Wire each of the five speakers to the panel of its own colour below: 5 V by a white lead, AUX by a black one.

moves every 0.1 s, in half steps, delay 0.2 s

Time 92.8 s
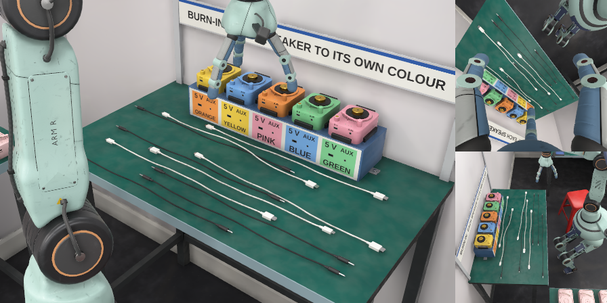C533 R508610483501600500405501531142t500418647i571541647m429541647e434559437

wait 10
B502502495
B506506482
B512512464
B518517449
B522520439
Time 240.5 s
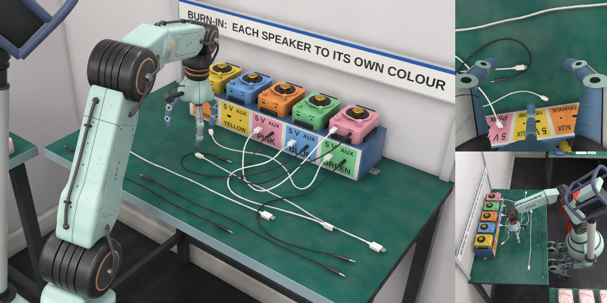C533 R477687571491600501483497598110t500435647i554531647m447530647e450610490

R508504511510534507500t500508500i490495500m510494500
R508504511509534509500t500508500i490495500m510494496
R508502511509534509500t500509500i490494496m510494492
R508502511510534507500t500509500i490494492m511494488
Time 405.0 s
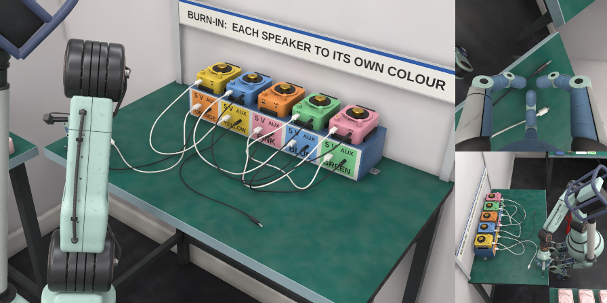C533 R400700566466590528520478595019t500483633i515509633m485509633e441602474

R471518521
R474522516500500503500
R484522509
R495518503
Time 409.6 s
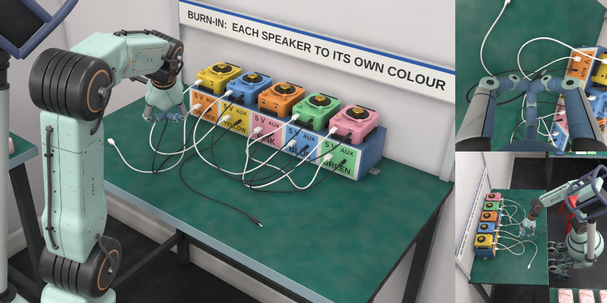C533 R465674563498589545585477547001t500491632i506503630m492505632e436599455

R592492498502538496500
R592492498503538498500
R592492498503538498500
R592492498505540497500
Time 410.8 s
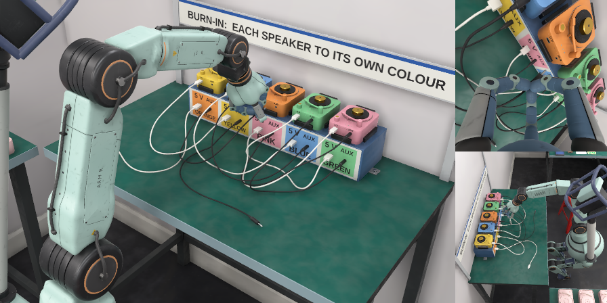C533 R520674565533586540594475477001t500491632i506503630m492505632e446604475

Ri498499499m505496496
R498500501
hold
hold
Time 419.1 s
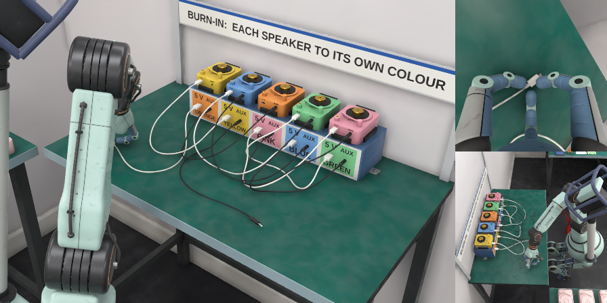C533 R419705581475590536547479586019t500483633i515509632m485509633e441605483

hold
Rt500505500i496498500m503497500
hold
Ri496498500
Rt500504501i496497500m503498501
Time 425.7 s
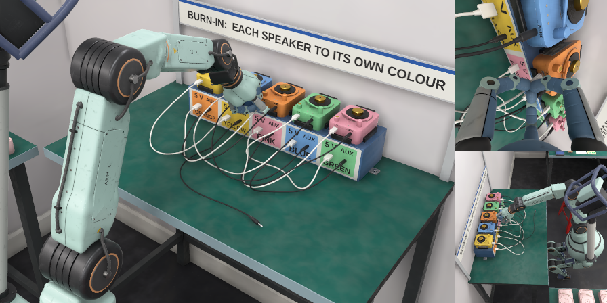C533 R519676578547576544586448498000t500491632i505503631m492505632e446605478

R499500506500514500500
R499500506500512500500t500505497i496497498m506496496
R499500506500510500500t500506497i495497497m507495495
R499500506500508500500
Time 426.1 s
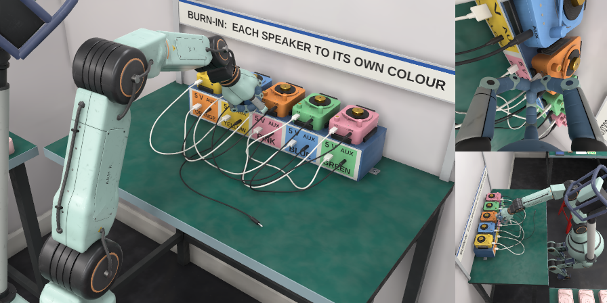C533 R519676578551576540585448490000t500491632i505503631m492505632e447605480

Rt500506496
R501500504502502499500
hold
R501502502
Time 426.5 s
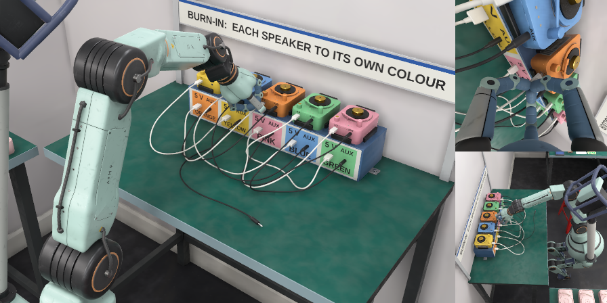C533 R519676579553576538584448487000t500491633i505503631m492505633e447605480

hold
Rt500508495i493496495m509494493
Rt500512492i489493490m514492488
R502502503t500514490i486492487m517490485
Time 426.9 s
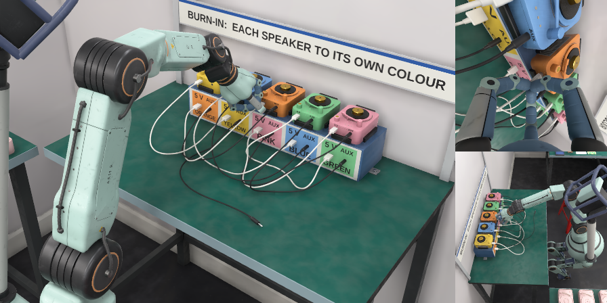C533 R519676579553576538584448486000t500491633i505503631m492505633e447605480

R505502506i486491487
R507500510
R510500510
R510502510
R511502512
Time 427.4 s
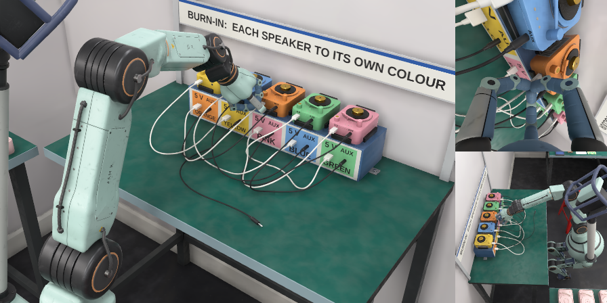C533 R519676580553576538584448486000t500491633i505503631m492505633e447606481

R513502515
hold
R510504515500500500500
hold
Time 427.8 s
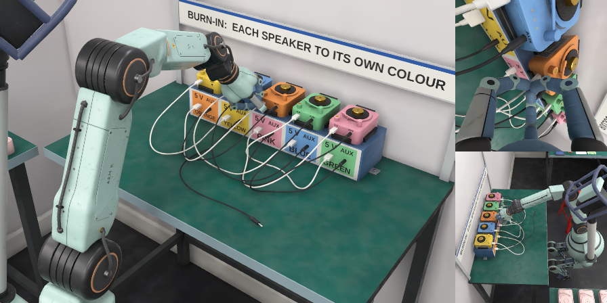C533 R519675580553576538584448486000t500491633i504503631m491504632e448606482

hold
R507502507t500513491i488493489m516491487
R503502500t500511493i491494492m513493490
R498502497t500509494i493495494m511494492
R495500494t500508495i494496495m510495493
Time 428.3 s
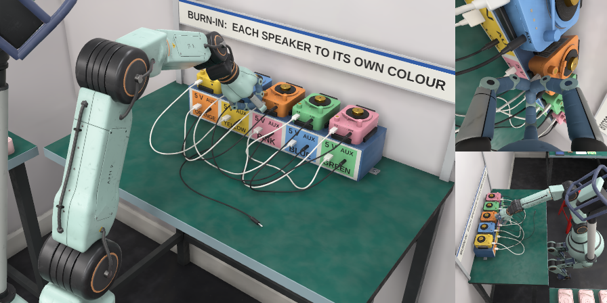C533 R519675580553576538584448487000t500491633i504503631m491504633e447606481

Rt500506496i496497497m507496495
R498500497t500504497i498498498m505497496
Rt500505497i497498498m505496496
Rm506496496
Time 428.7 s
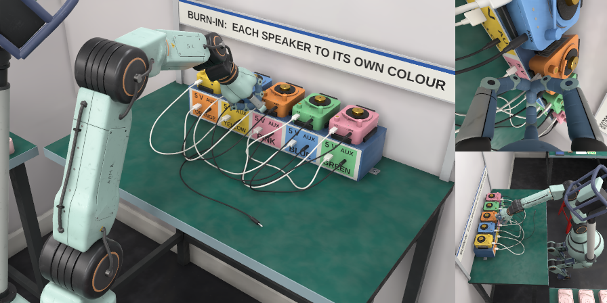C533 R519675579553576538584448486000t500492633i505503631m492505633e447605481

hold
R497500495t500502498i499498499m504497497
R494498492t500498499i503501500m499499498
R492490489t500493500i508504501m494502500
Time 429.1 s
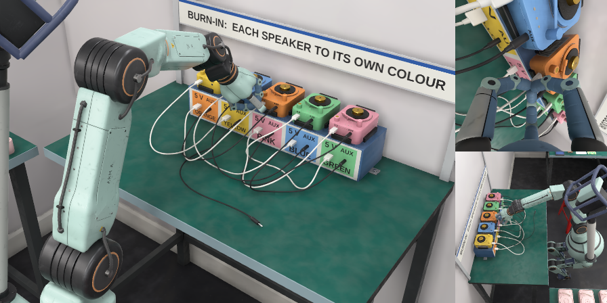C533 R519675579553576538584448486000t500492633i505504632m492506633e447605480

R490480485498500501500t500495500i506504501m495502500
R481468474492502506500t500493500i507504501m494504501
R474460464488506511500
R478474456492518513500i503502500m497502500
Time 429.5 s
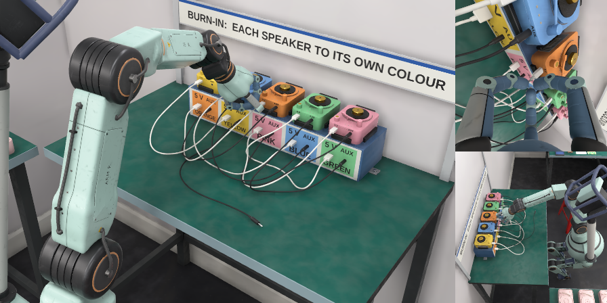C533 R516671575552578536585449487012t500486633i512507632m488507633e445604476

R488494452497528512500
R496510454501534512500
R499516454505536511500
R502518454507536510500
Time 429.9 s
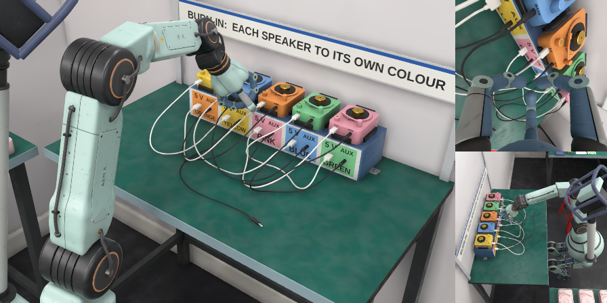C533 R513669565550583524586457473019t500483632i515509632m485509633e443602472

R502518454506536508500
R500518456506536508500
R500518456506534508500
R500516456506534508500
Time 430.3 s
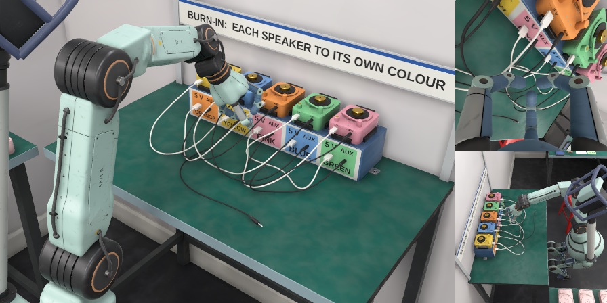C533 R513673555549585516578465448019t500483632i515509632m485509633e441602469

R500516456506536508500
R500516456506536508500
R499518454506536508500
R499518454505536506500
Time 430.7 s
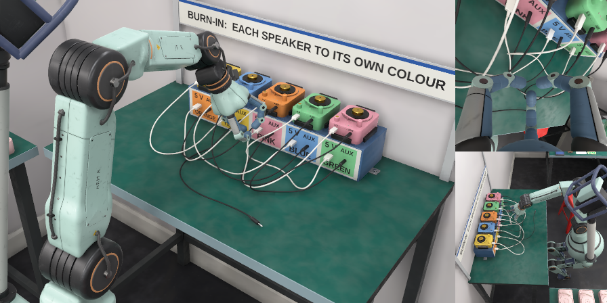C533 R513677544547588507563472427019t500483632i515509632m485509633e440601467

R497516455503536505500
R497514455503536505500
R498514452503536505500
R496516454502536506500
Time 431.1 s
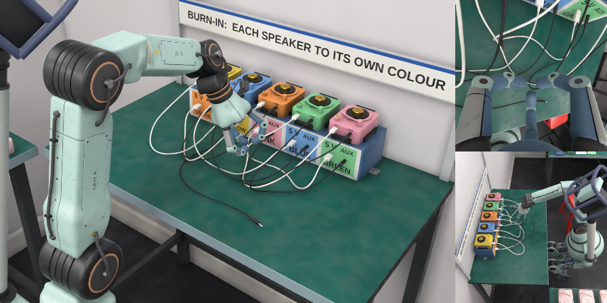C533 R512680534544590499542478412019t500483632i515509632m485509633e438600465

R496516454501536504500
R497514455501536504500
R496514454501536504500
R495514452501538504500
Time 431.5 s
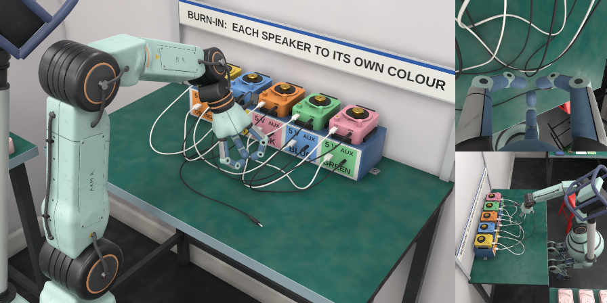C533 R511684523539591489517481403019t500483632i515509632m485509633e437600464

R495514452501538504500
R496514454500536503500
R496518456500536503500
R496536461501530504500
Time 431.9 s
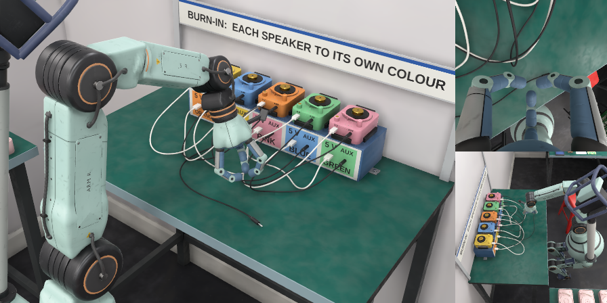C533 R510687513532593480490482402019t500483632i515509632m485509633e436600463

R497554468500524503500
R499554481500514500500
R501542494500504500500
R500524500
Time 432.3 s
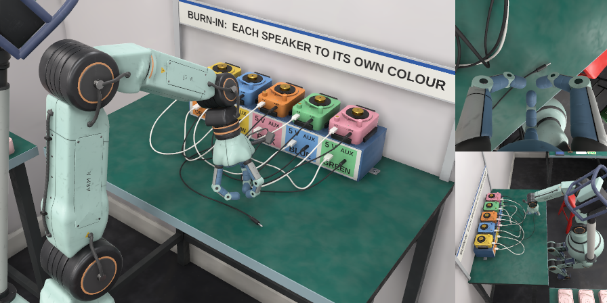C533 R509697506526593475472482406019t500483632i515509632m485509633e437600466

hold
hold
hold
R509504489500506500500
R518508477500514500500
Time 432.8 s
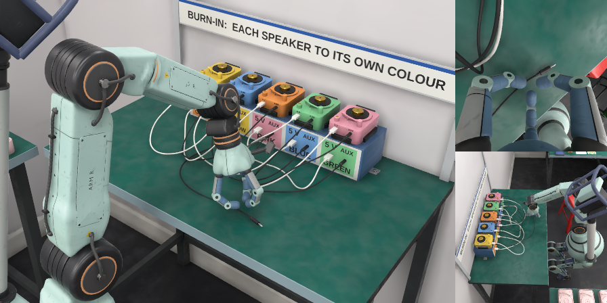C533 R509700506526593475472482406019t500483632i515509632m485509633e438601467

R521516475500516500500
R521520478500514500500
R512522486500508500500
R504520495
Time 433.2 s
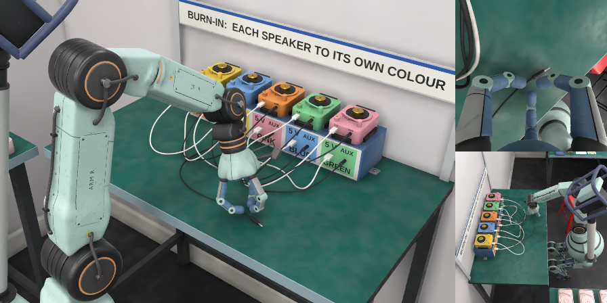C533 R513703501523593473464482408019t500483632i515509632m485509633e441601469

R500512500
R500504500
hold
hold
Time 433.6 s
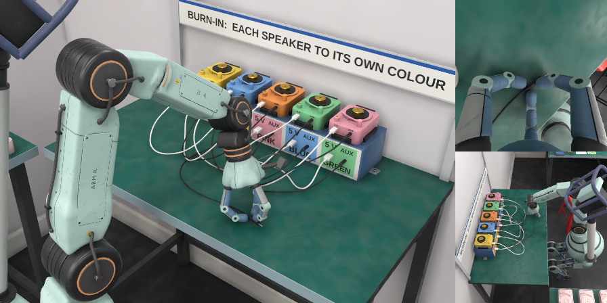C533 R514705500523593472462482409019t500483632i515509632m485509632e442602470

Rt500504501i497497501m504497501
hold
Rt500504501
Rt500504500i496497501m504498500
hold
Ri496497500
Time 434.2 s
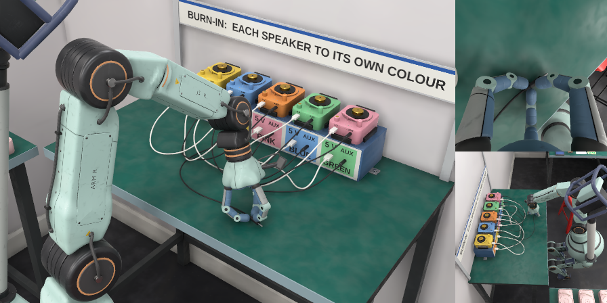C533 R514705500523593472462482409012t500487633i514508632m489506633e442602470

Rt500501500i495497500m501499499
Rt500501499i499499499m502498498
Rt500503498i498499498m505497496
Rt500505497i496498498m507495495
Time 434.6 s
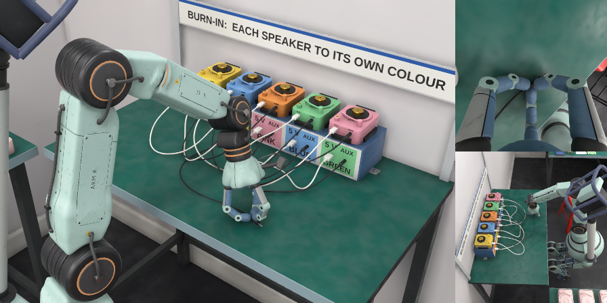C533 R514705500523593472462482409006t500490633i510506631m490506633e442602470

Ri496498498m507495495
Rm507495495
Rt500504497i499499501
Rm506494495
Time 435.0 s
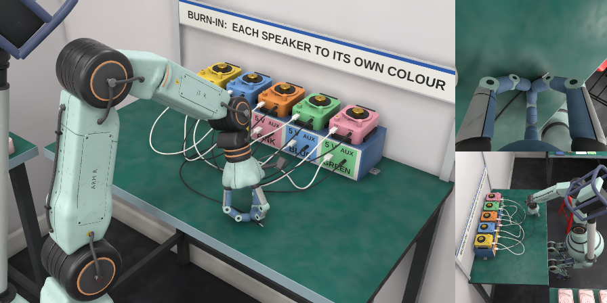C533 R514706500523593472462482409002t500491632i507504628m492506632e442602470

Ri500500502
hold
R500500500
R500494500
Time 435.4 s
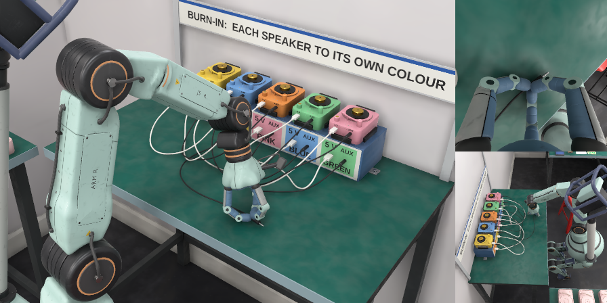C533 R514706500523593472462482409002t500491632i507504628m492506632e442602470

R500484500t500505497m506493494
R497472502
R496466505
R496466505
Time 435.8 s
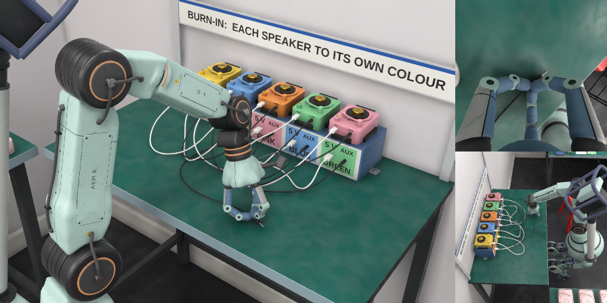C533 R514703500523593472462482409002t500491632i507504629m492506632e440601469

R498474504
R498488501
Rt500505496m506492493
hold
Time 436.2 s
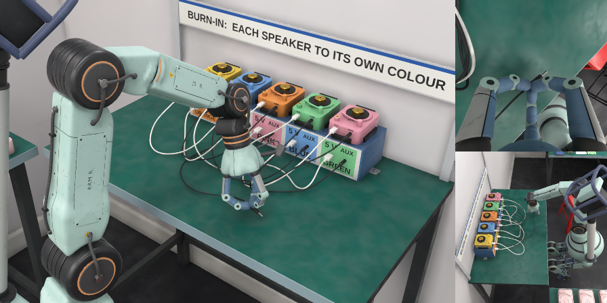C533 R513697501523593472462482409002t500491632i507504629m492506633e438601467

hold
Ri501501502m506492494
hold
hold
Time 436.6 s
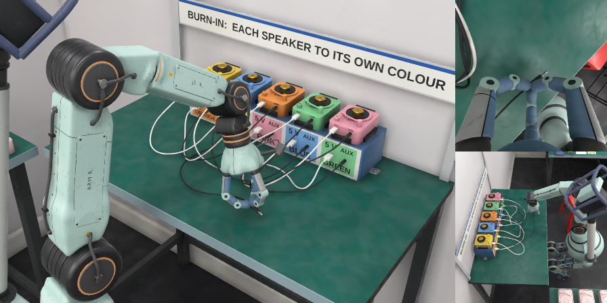C533 R513697501523593472462482409002t500491632i507504629m492505632e439601467

hold
R494482509
R486462518
R478442531500498500500
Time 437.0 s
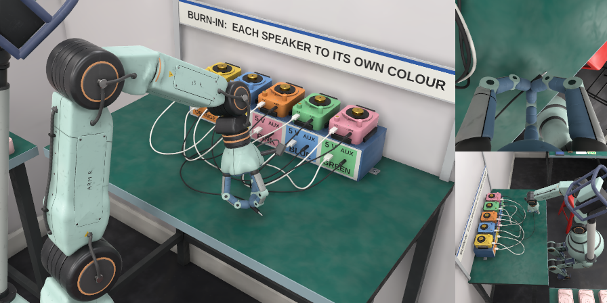C533 R513697501523593472462482409002t500491632i507504629m492505633e438601467

R472428543500494500500i497498498m508495494
R465432554499484498500
R465444564499474498500
R472468564499468498500
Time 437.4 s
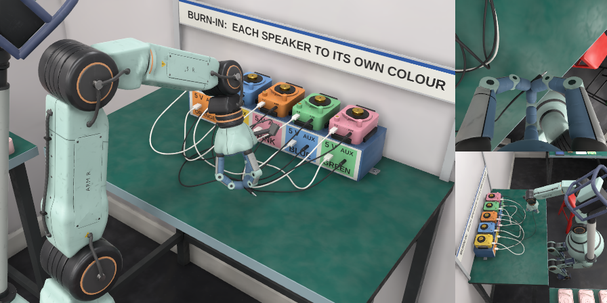C533 R508683509524593473465482408002t500491632i507504629m492505633e436600463

R477488561499464498500
R479496557499464498500
R479496557499464498500
R481496556500464497500
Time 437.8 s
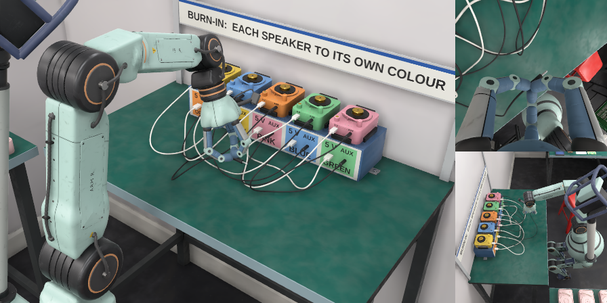C533 R502677523532592479489481402001t500491632i507503629m493506633e438600463

R479496557499462496500
R479496557499462496500
R479496557500464497500
R479496557500464497500
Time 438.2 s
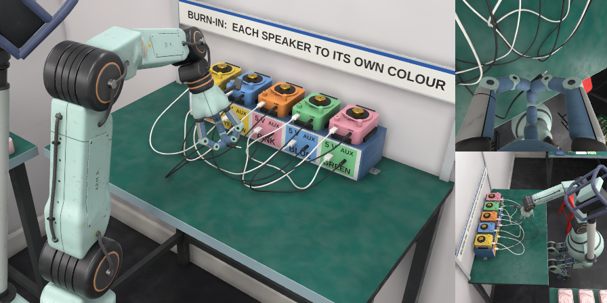C533 R497676536539591487515480403001t500491632i507503629m493506633e440601465

R479496557500464497500
R478496558500462497500
R478494555500464497500
R478492555500464497500
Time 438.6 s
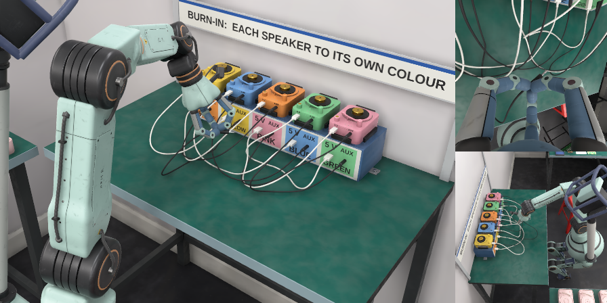C533 R493675549544590498540479411001t500491632i507503629m493506633e441601468

R476494556502462499500
R476494556503464498500
R476494556502464496500
R476494556502462496500
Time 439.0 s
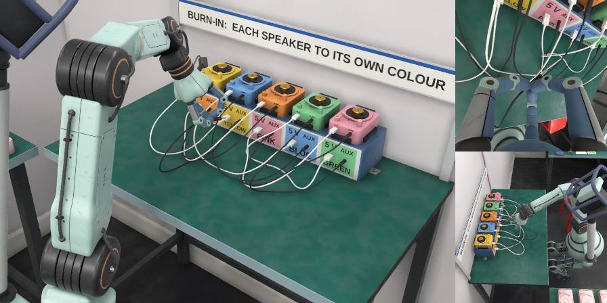C533 R488674561544589511563478426001t500491632i507503629m493506633e442602471

R476492556503462498500
R478492555503464498500
R476492556503464498500
R476494556503464498500
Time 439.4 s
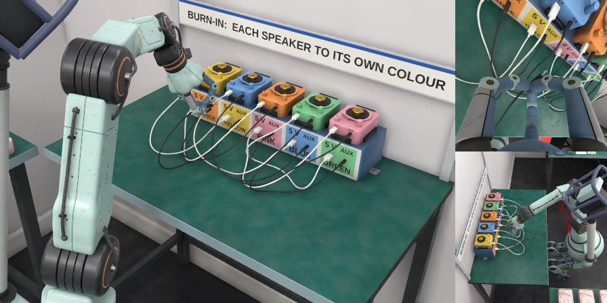C533 R483672574542588524581476446001t500491632i507503629m493506633e442603475

R476492556503464498500
R476492556503464498500
R479498557502464496500
R497516551503476498500
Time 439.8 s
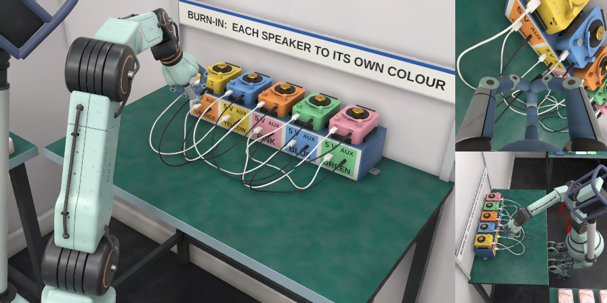C533 R477670587535586536592475469001t500491632i507503629m493506633e443604480

R514532547502488499500
R521528539
R520516528
R512506513503500500500
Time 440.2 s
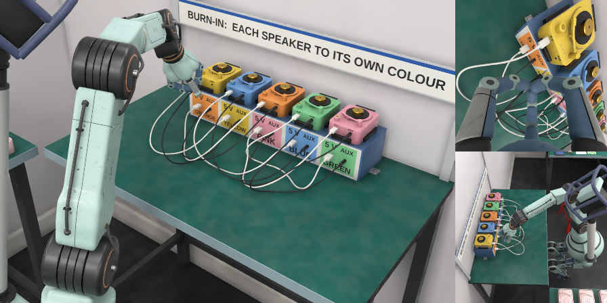C533 R477674598531586541595473484001t500491632i507503629m493506633e444608488

hold
hold
hold
hold
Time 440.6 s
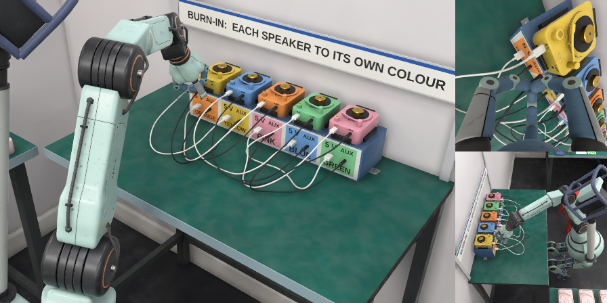C533 R480676601531585542595474484001t500491632i507503629m493506633e445609490

hold
hold
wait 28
R500500500495508503500
R501502502492518506500
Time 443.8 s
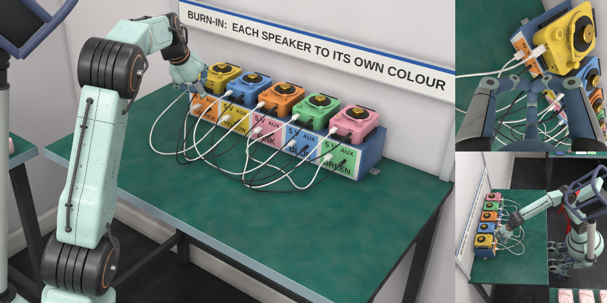C533 R480676601531585542595474484001t500491632i507503629m493506633e445608490

R505504506492516503500
R508502511
R508500511500502500500
R507500510
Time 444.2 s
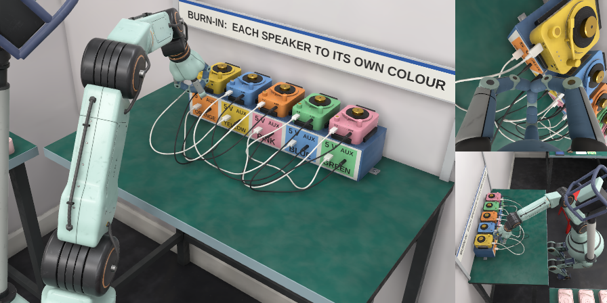C533 R481676602532588536594475476001t500491632i507503629m493506633e445611494

R506500505
R505500504
R505502504
R506504505
